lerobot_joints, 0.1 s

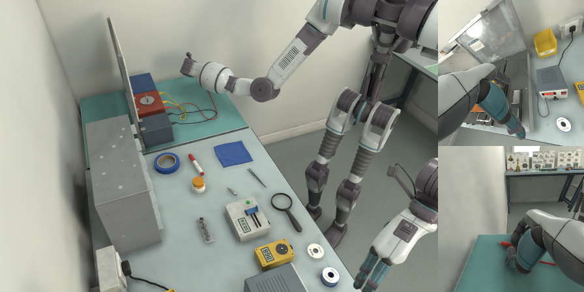R joints 33 16 80 71 -70 -102 146, 124 -842 2, -34 -41 -84, -77 64 0, 6, tips 24 40 133, 26 77 135, 9 55 93. L joints 45 38 -14 96 37 -87 14, 755 393 319, 0 0 -100, -100 0 0, 119, tips 21 13 152, 30 -130 154, 6 -130 154. Torso joints 569. Base. Camera 1286 408 1088, -51 -52 -69, -70 71 -2
{"right_j1.pos": 33.2, "right_j2.pos": 16.1, "right_j3.pos": 79.8, "right_j4.pos": 70.9, "right_j5.pos": -70.1, "right_j6.pos": -101.6, "right_j7.pos": 145.7, "right_grip.pos": 5, "right_thumb_x.pos": 24.2, "right_thumb_y.pos": 39.6, "right_thumb_z.pos": 133.1, "right_index_x.pos": 26.5, "right_index_y.pos": 77.1, "right_index_z.pos": 135.3, "right_middle_x.pos": 8.8, "right_middle_y.pos": 54.7, "right_middle_z.pos": 93.3, "left_j1.pos": 44.7, "left_j2.pos": 38.4, "left_j3.pos": -13.7, "left_j4.pos": 95.8, "left_j5.pos": 37.5, "left_j6.pos": -87.3, "left_j7.pos": 14.4, "left_grip.pos": 100, "left_thumb_x.pos": 21.4, "left_thumb_y.pos": 13.5, "left_thumb_z.pos": 151.9, "left_index_x.pos": 29.9, "left_index_y.pos": -129.6, "left_index_z.pos": 153.6, "left_middle_x.pos": 5.8, "left_middle_y.pos": -130.1, "left_middle_z.pos": 154.5, "t1.pos": 568.6, "forward.pos": 0.0, "left.pos": 0.0, "turn_left.pos": 0.0}

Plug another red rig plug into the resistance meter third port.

{"right_j1.pos": 33.3, "right_j2.pos": 16.2, "right_j3.pos": 80.4, "right_j4.pos": 69.8, "right_j5.pos": -70.3, "right_j6.pos": -100.7, "right_j7.pos": 146.4, "right_grip.pos": 5, "right_thumb_x.pos": 24.1, "right_thumb_y.pos": 39.1, "right_thumb_z.pos": 133.0, "right_index_x.pos": 26.1, "right_index_y.pos": 76.5, "right_index_z.pos": 135.2, "right_middle_x.pos": 8.8, "right_middle_y.pos": 54.7, "right_middle_z.pos": 93.4, "left_j1.pos": 44.8, "left_j2.pos": 38.4, "left_j3.pos": -13.7, "left_j4.pos": 96.0, "left_j5.pos": 37.4, "left_j6.pos": -87.4, "left_j7.pos": 14.5, "left_grip.pos": 100, "left_thumb_x.pos": 21.3, "left_thumb_y.pos": 13.5, "left_thumb_z.pos": 151.9, "left_index_x.pos": 30.0, "left_index_y.pos": -129.5, "left_index_z.pos": 153.6, "left_middle_x.pos": 5.8, "left_middle_y.pos": -130.1, "left_middle_z.pos": 154.5, "t1.pos": 568.6, "forward.pos": 0.0, "left.pos": 0.0, "turn_left.pos": 0.0}
